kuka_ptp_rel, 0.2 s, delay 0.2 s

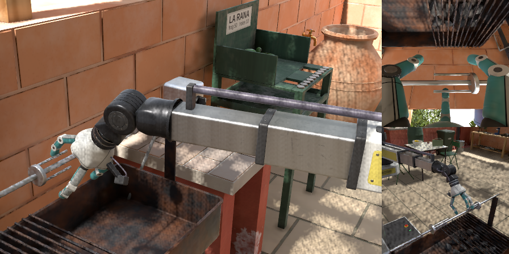R joints 78 135 145 -10 -51 -45, 199 -864 1030, 0 -64 -77, 87 -38 32, 99, tips 0 -56 146, 49 28 146, -52 31 147. Torso joints 739. Camera 887 -151 1580, -79 -47 -41, -52 85 4

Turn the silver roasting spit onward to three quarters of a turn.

PTP_REL {A1 -0.05, A2 -1.1, A3 -1.1, A4 -0.05, A5 0.00, A6 0.07}
GRIP(82.5)
SET_middle({middle_x 1.7, middle_y -1.1, middle_z -0.1})
